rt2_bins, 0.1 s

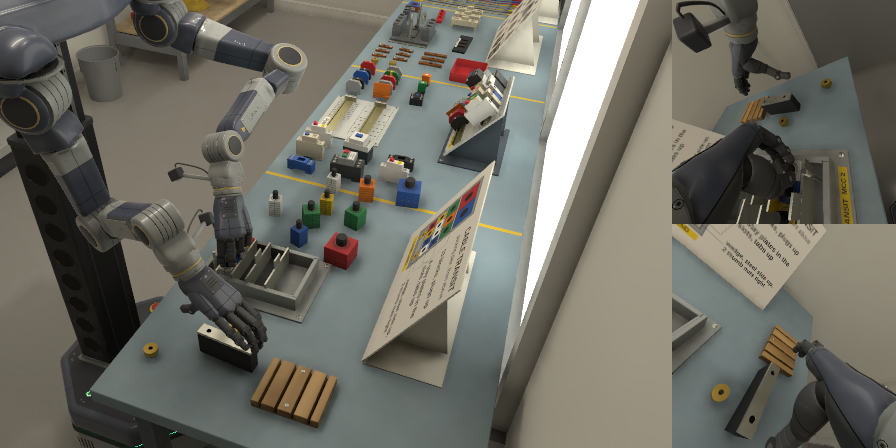R 480 -314 97, -1 -9 -100, 100 -10 0, 96, tips 15 -36 106, 21 130 107, 4 130 108, -12 131 105, -31 124 85. L 386 -116 77, 0 -2 -100, -53 85 -2, 8, tips 15 -35 124, 24 -58 126, 6 -58 125, -10 -43 56, -22 -42 51. Base. Camera 877 -953 960, -22 74 -63, 95 32 5

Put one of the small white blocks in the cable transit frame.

0 128 128 128 128 128 128 0 128 128 128 128 128 128 128 128 128 128 128 128 128 128 128 128 129 134 128 128 128 218 128 129 128 128 127 128 128 127 128 128 128 128 128 128 128 128 128 128
